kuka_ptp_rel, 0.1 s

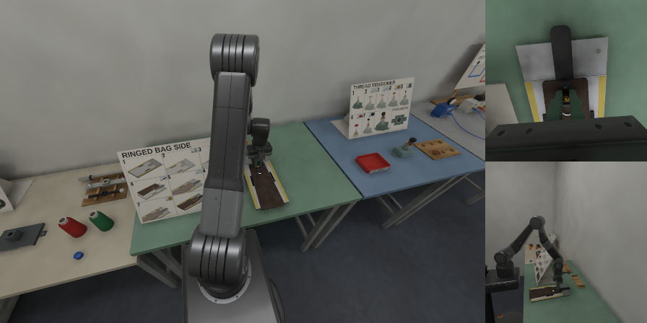R joints 22 50 90 0 39 -22, 489 -242 36, 0 0 -100, 0 -100 0, 11. Torso joints 529. Base. Head -14 47. Camera -91 -21 721, 66 -16 -73, -24 -97 0

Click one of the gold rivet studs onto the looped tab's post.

PTP_REL {A1 0.01, A2 0.07, A3 -0.02, A4 0.02, A5 -0.02, A6 -0.02}
GRIP(22.2)
